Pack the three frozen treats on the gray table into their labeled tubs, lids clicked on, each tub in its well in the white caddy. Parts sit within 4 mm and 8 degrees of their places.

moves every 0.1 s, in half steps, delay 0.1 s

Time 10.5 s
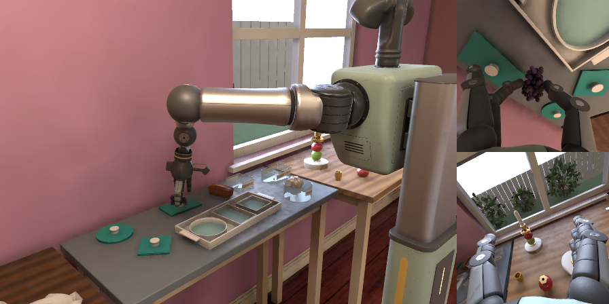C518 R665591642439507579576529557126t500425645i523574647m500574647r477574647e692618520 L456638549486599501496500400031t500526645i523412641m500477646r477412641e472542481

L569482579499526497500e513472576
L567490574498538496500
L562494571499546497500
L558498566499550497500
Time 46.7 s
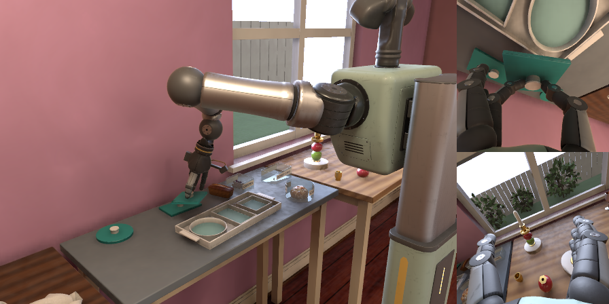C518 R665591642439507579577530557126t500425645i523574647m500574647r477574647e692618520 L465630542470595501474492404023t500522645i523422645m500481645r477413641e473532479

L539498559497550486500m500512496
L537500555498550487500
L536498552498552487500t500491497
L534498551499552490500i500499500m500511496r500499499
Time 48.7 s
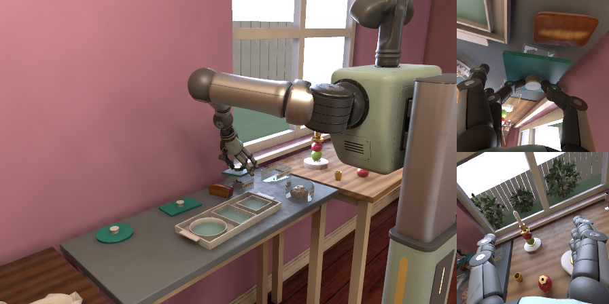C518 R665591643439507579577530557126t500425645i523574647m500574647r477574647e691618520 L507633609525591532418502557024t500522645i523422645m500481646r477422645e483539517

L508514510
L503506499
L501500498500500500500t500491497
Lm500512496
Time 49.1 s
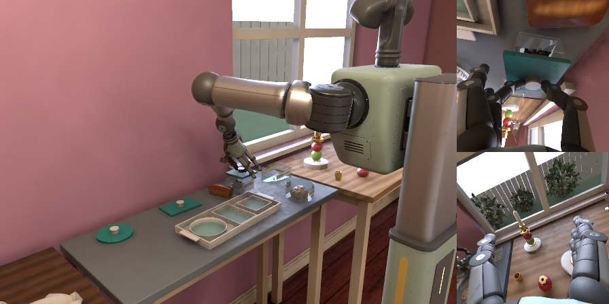C518 R665591642439507579577530557126t500425645i523574647m500574647r477574647e691618520 L508636612525591533420500560024t500522644i523422645m500481646r477422645e483540519

hold
hold
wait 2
L500498496
L499498495
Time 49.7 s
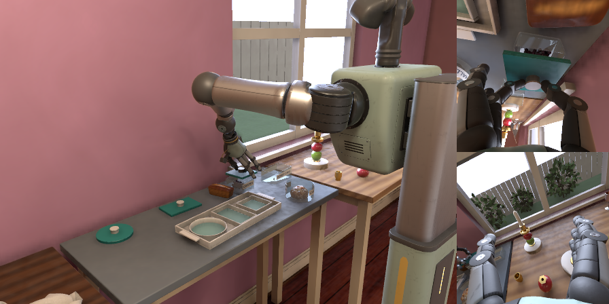C518 R665591642439507579577530557126t500425645i523574647m500574647r477574647e691618520 L508636612526591533420500560024t500522644i523422645m500481646r477422645e483540519

hold
hold
hold
L497510501503500502500
L493522503505498503500
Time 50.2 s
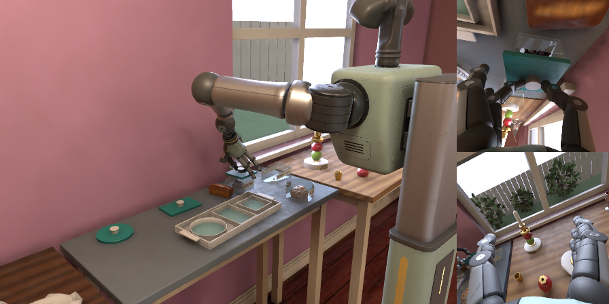C518 R665591642439507579577530557126t500425645i523574647m500574647r477574647e691618520 L508636612525591533420500560024t500522644i523422645m500481646r477422645e483541518

L495522501
L496518500
L499518497
L502518497e503504507
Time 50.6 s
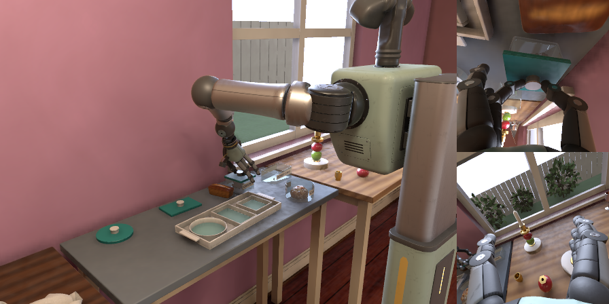C518 R665591642439507579577530557126t500425645i523574647m500574647r477574647e691618520 L507642612524591535420498560024t500522644i523422645m500481646r477422645e483544519

L501520498
L502528497t500488496m500516494
L502530497t500485495m500522492
L502532497t500482493m500526489
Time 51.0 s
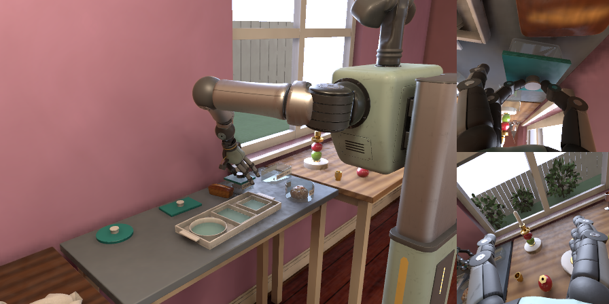C518 R665591642439507579577530557126t500425645i523574647m500574647r477574647e691618520 L507643612524590537420497559024t500522644i523422645m500480645r477422645e484544519

Lt500480492m500530487
L502530497t500478491m500533485
L502520497t500477491m500534484
L503508495
L503492495
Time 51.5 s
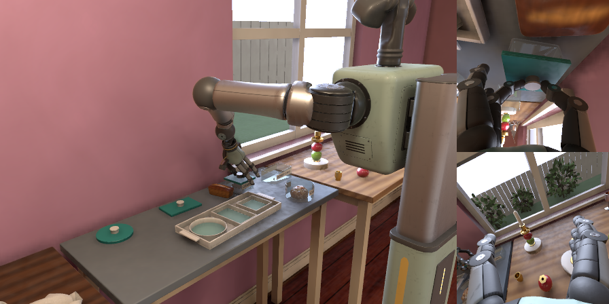C518 R665591642439507579577530557126t500425645i523574647m500574647r477574647e691618520 L507643613523590536420497559022t500521644i523422645m500481644r477422645e484544519

L502474497
L502460497
L501460494t500482493i500501500m500526488r500501501
L500476496t500489496i500503501m500518494r500503501
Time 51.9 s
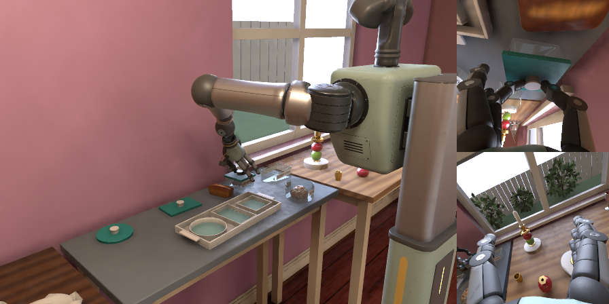C518 R665591643439507579577530557126t500425645i523574647m500574647r477574647e691618520 L507638612524590535420498560022t500521644i523422645m500481645r477422645e483540518

Lt500488496i500502500r500502501
Lt500486495i500499500m500522492
Lt500483493m500525489r500499499
Lt500480492m500528487
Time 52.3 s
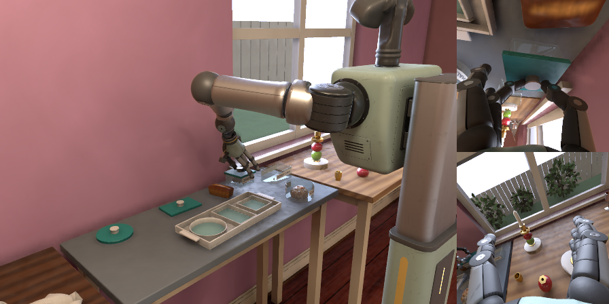C518 R665591643439507579577530557126t500425645i523574647m500574647r477574647e691618520 L507636612524590535420498560023t500522644i523423646m500482645r477424646e483540518

Lt500479491m500530485r500498499
L502488497500498500500t500478491m500531485
L500472496497492501500
L502456489496480502500m500530485
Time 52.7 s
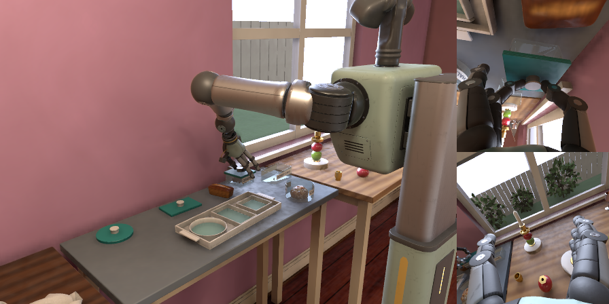C518 R665591642439507579577530557126t500425645i523574647m500574647r477574647e691618520 L507634612523591535419498559022t500522644i523422646m500482645r477422645e483538517

L506444478493466503500
L511450462492454502500
L514470450493450500500e491478473
L515490444496450500500t500480492m500529486e491488476
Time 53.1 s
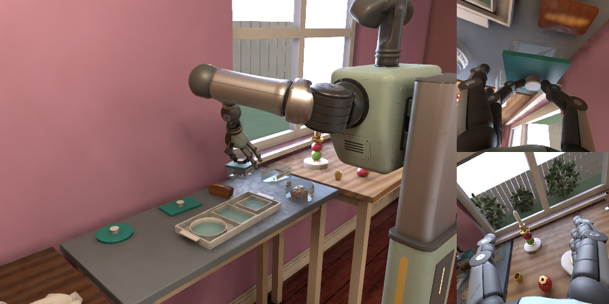C518 R665591642439507579577530557126t500425645i523574647m500574647r477574647e691618520 L509624607512593536406499534022t500521644i523422646m500482645r477422645e481533512

L517498445496450502500e493492481
L516498447497450501500e496498491
L515498448500450500500e499496495
L515498448502450501500
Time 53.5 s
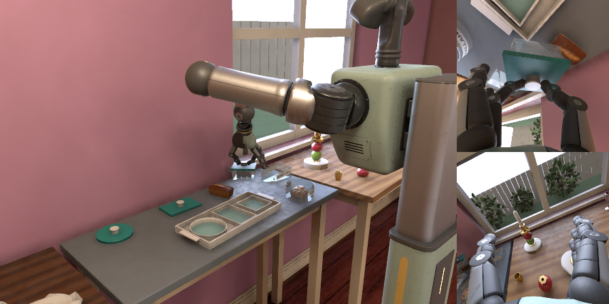C518 R665591642439507579577530557126t500425645i523574647m500574647r477574647e691618520 L512624595498593535400499496022t500521644i523422646m500482645r477422645e480532509

L516498447503448502500
L518498448506450501500
L518500448509450501500
L517504445509450501500e513492524
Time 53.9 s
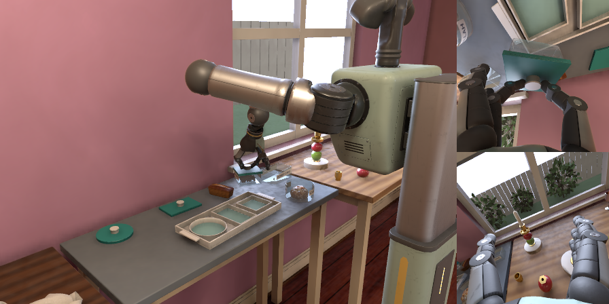C518 R665591642439507579577530557126t500425645i523574647m500574647r477574647e691618520 L515624584483592535409499459022t500521644i523422646m500482645r477422645e481531510

L518508443512450500500e525474536
L519514441513452501500e536458548
L518524443513454501500e550460563
L514530454509464501500e550472563
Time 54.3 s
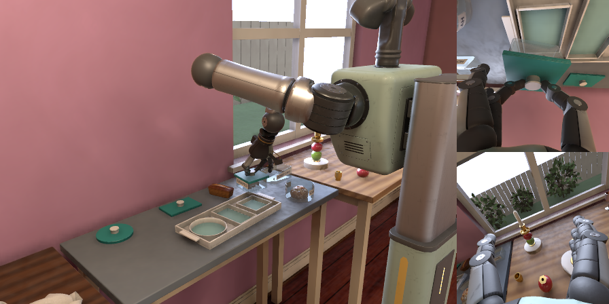C518 R665591642439507579577530557126t500425645i523574647m500574647r477574647e692618520 L519627572469588535430503429022t500521644i523422646m500482645r477422645e488524521

L507532474504480500500e536490545
L501524487503490499500e518506525
L500514493e504510509
Le501506503
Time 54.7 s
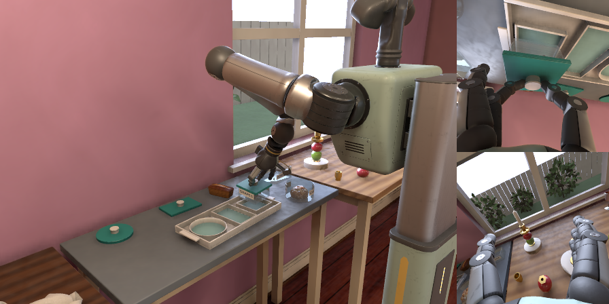C518 R665591643439507579577530557126t500425645i523574647m500574647r477574647e691618520 L520633567463587534440506420022t500521644i523422646m500482645r477422645e493524528

R500498496
L501498498
hold
hold
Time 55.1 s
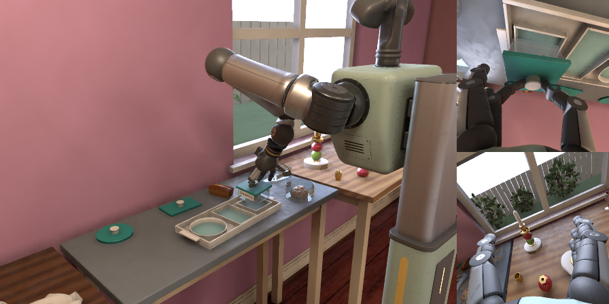C518 R665591642439507579577530557126t500425645i523574647m500574647r477574647e691618520 L520633567463587534440506420022t500521644i523422646m500482645r477422645e493524527

L502504497502498501500
L504510493503496502500
L503512488
L500512484
L500514484
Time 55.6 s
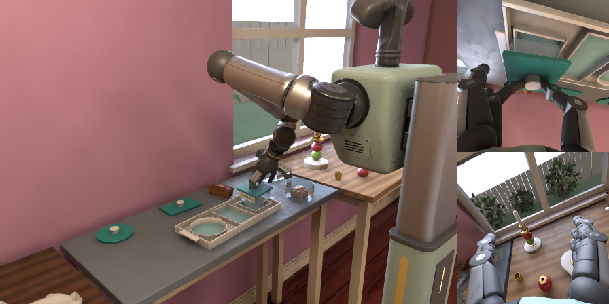C518 R665591642439507579577530557126t500425645i523574647m500574647r477574647e691618520 L521636566462586534442506419022t500521644i523422646m500482645r477422645e494526530

L500516488496500500500
L500516500491500499500
L499516509487500499500
L497514512484500500500
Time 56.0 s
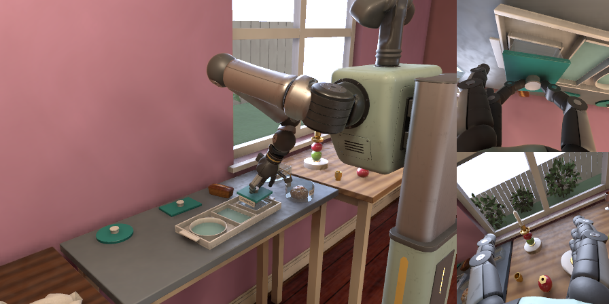C518 R665591642439507579577530557126t500425645i523574647m500574647r477574647e691618520 L521639565462587531442504419022t500521644i523422646m500481645r477422645e494529531

L499512513486500501500e510498511
hold
L502502501498500499500
L500502500
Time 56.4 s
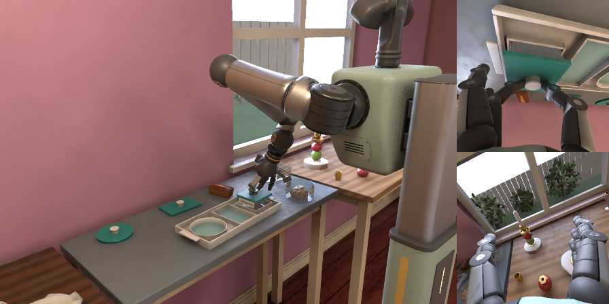C518 R665591642439507579577530557126t500425645i523574647m500574647r477574647e692619520 L521641567462590523442496419022t500522644i523422646m500482645r477422645e496529533

hold
Lt500484494m500523490
Lt500495499m500508498
L500500500t500501500m500500501
L500498500m500499500
Lm500499500
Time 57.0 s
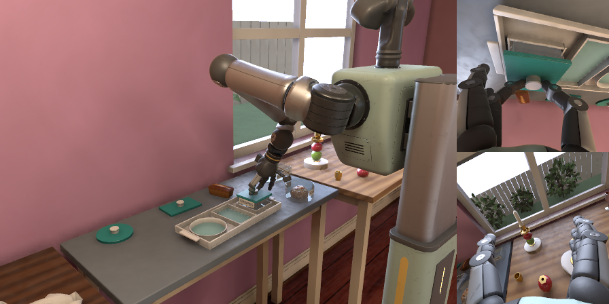C518 R665591642439507579577530557126t500425645i523574647m500574647r477574647e692619520 L521641568463590522442496419026t500524645i523422646m500481645r477422645e496529532

L499496497t500500499m500498500
L499492497t500502500m500497500
L498484499t500507500i500492496m500492500r500492496
L493478503t500511500i500486492m500487500r500484491
L477474523503498499500t500512501i500482489m500485501r500483490
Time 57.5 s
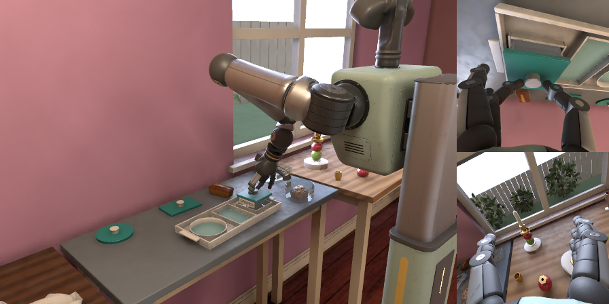C518 R665591642439507579577530557126t500425645i523574647m500574647r477574647e692619520 L520639568463590523442496419035t500527645i523419644m500475646r477418643e495527531

L456472546504496498500t500512501i500484489m500488501r500485490
L443484559504494498500t500508500i500488491r500490492e477492472
L440496564505494496500i500493494r500493494e484502481
L440506564505494496500e485512486
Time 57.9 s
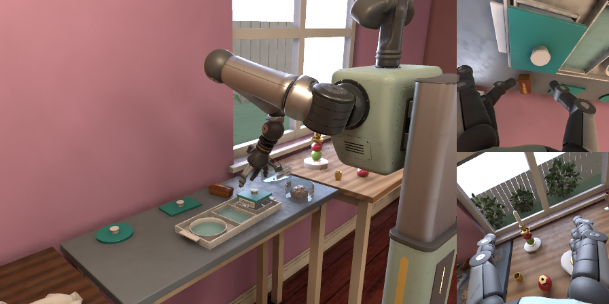C518 R665591642439507579577530557126t500425645i523574647m500574647r477574647e691618520 L510635578463590524444499417060t500539645i523400632m500462647r477401632e491525526

L441512562505496496500i500498498e490520494
L447522557505496496500
L451534550505496496500
L470534531
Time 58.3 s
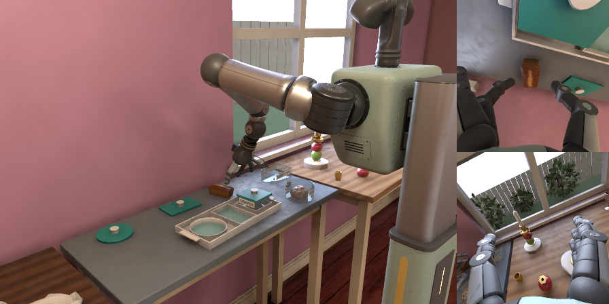C518 R665591642439507579577530557126t500425645i523574647m500574647r477574647e691618520 L498639592466591525448503415062t500541645i523398629m500461647r477398630e489531525

L487526513503498499500
L498516503
L498508499502500501500
hold
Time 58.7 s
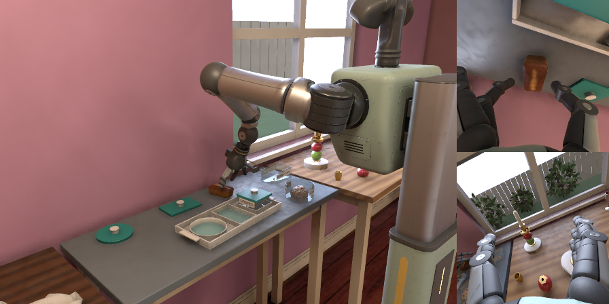C518 R665591642439507579577530557126t500425645i523574647m500574647r477574647e691618520 L495644595466591525449505414062t500541645i523398629m500461647r477398629e489535526

hold
hold
L500506496t500497500m500504500
L500514496t500495500m500505500
L499520497m500505500
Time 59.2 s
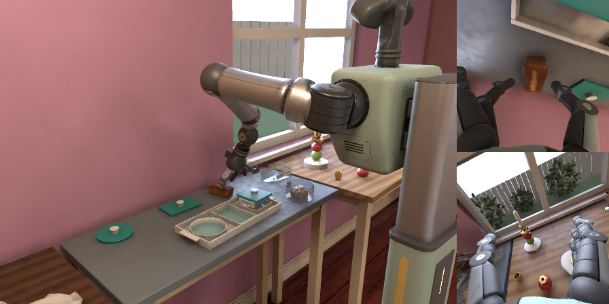C518 R665591642439507579577530557126t500425645i523574647m500574647r477574647e691618520 L494646595466590526449505414059t500540645i523398629m500463647r477398629e489536526

L499524497t500495500m500505500
L499522497t500495500m500505500e496530500
L499516497t500495500m500505500e494530499
L500508496t500495500m500505500e496520500
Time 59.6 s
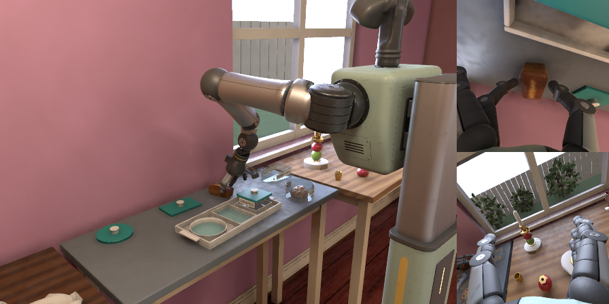C518 R665591642439507579577530557126t500425645i523574647m500574647r477574647e692618520 L494651595466590526449505414048t500534645i523398629m500469647r477398629e488541526

Lt500495500m500505500e498506499
Lt500495500m500505500
Lt500498500m500504499
Lt500495499i500504503m500509498r500502502
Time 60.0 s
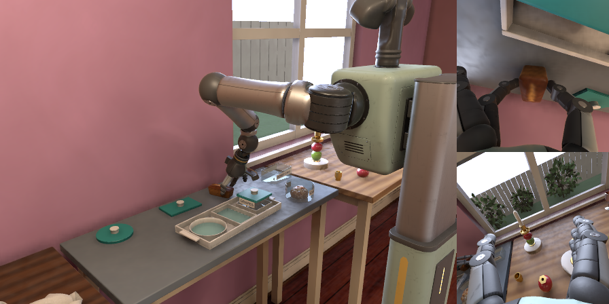C518 R665591642439507579577530557126t500425645i523574647m500574647r477574647e692618520 L494651595466590526449505414042t500531645i523398629m500471647r477398629e488542526

Lt500492498i500506505m500514496r500505504
Li500506505r500506505
Lt500490498i500506505m500514496r500506505
Li500506505r500506505
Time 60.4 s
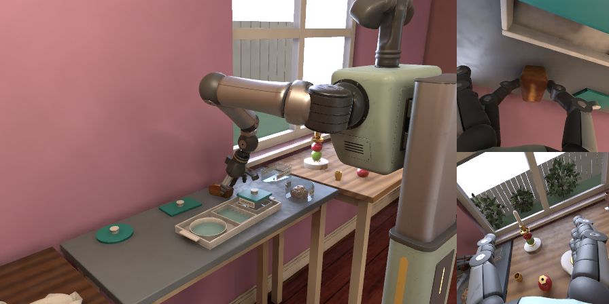C518 R665591642439507579577530557126t500425645i523574647m500574647r477574647e692618520 L494651595466590526449505414038t500530645i523403634m500474646r477403633e488542526

Li500507505r500507505
Li500507504r500507504
L499494497i500507504r500507504
L499484497i500507504r500507504
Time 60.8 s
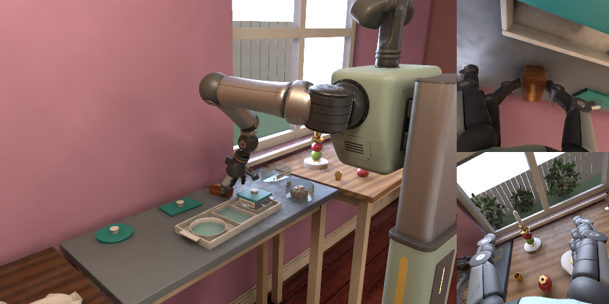C518 R665591642439507579577530557126t500425645i523574647m500574647r477574647e692618520 L494651595466590526449505414035t500528645i523412640m500476646r477411639e488541526

L501460498i500507504m500511497r500507504
L503438499499502502500t500491498i500507504m500512497r500507504
L507416504494518499500r500507503e499442486
L517410510488536497500
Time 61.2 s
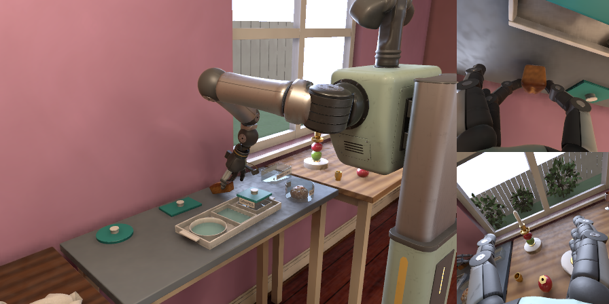C518 R665591642439507579577530557126t500425645i523574647m500574647r477574647e691618520 L495642595466591526446504416034t500528645i523419644m500476646r477419643e488533523

L528418519486546496500
L538434526486550496500
L544454531489550495500
L548466536491550495500
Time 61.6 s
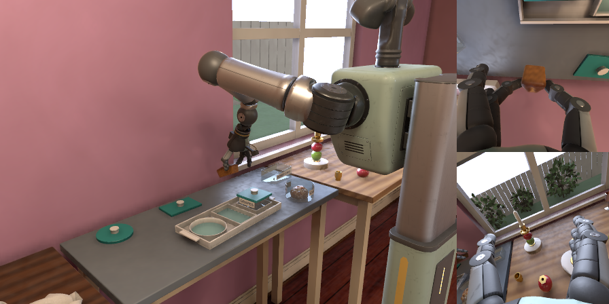C518 R665591642439507579577530557126t500425645i523574647m500574647r477574647e691618520 L502625600478594526421499439033t500527645i523421645m500477646r477423645e490524523

L547476534491550495500e521482520
L549480535493552496500e523484523
L549486535496552495500e521492522
L549492535499550495500
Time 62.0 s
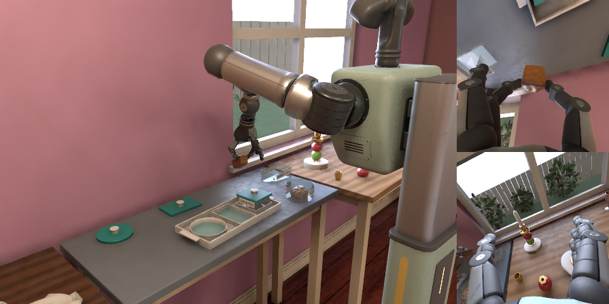C518 R665591642439507579577530557126t500425645i523574647m500574647r477574647e691618520 L513621609492596526404500474033t500527645i523421645m500477646r477423645e494521527

L549496535500550496500
L549498535503552495500
L550500533503552495500
L554500535506552494500
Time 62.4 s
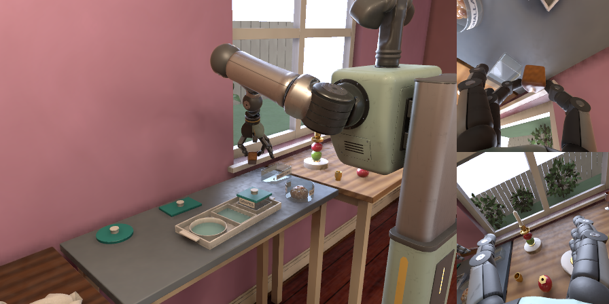C518 R665591642439507579577530557126t500425645i523574647m500574647r477574647e692618520 L524620617507596527401503513033t500527645i523421645m500477646r477423645e499522533

L556500539508550495500e529504529
L557502542508550495500
L564506546510550495500
L565514544513546494500
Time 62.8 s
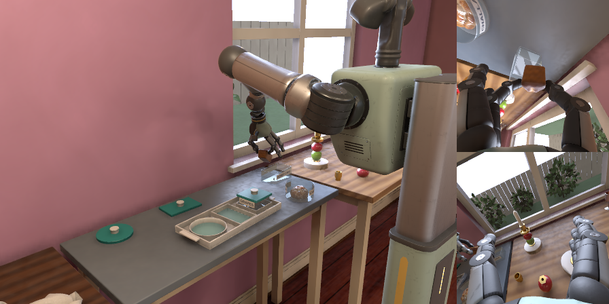C518 R665591642439507579577530557126t500425645i523574647m500574647r477574647e691618520 L537621627520594526413505550033t500527645i523421645m500477646r477423645e506524541

L547520531509530496500
L526522516505514499500
L511514505503506499500
L504504500
